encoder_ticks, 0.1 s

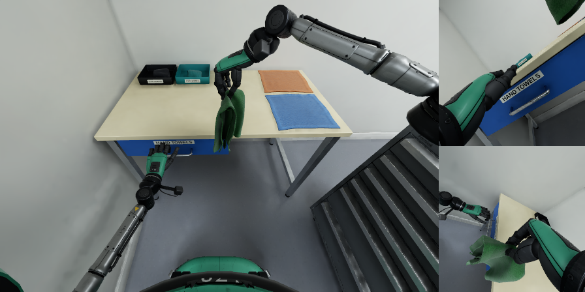R joints 94 32 -80 79 104 -61 -26, 567 -18 1055, 2 6 -100, 34 94 7, 3, tips 13 34 125, 21 51 126, 5 52 127, -12 47 122, -28 49 109. L joints -5 17 -12 93 -82 -12 98, 536 226 759, 70 1 -72, -72 0 -70, 0, tips 64 -96 79, 23 -80 105, 5 -84 111, -13 -79 106, -31 -69 91. Torso joints 276. Base. Head 0 44. Camera 121 0 1327, 65 0 -76, 0 -100 0
3116,2411,1135,2950,3235,1350,1753,3,13,34,125,21,51,126,5,52,127,-12,47,122,-28,49,109,1988,2239,1917,3108,1111,1906,3165,0,64,-96,79,23,-80,105,5,-84,111,-13,-79,106,-31,-69,91,276,0,0,2048,2049,2548

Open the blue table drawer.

3117,2409,1134,2948,3234,1349,1754,0,21,78,102,18,26,113,5,36,118,-12,47,122,-28,49,109,2015,2270,1851,3039,856,1831,3458,0,64,-96,79,23,-80,105,5,-84,111,-13,-79,106,-31,-69,91,276,0,0,2048,2048,2548
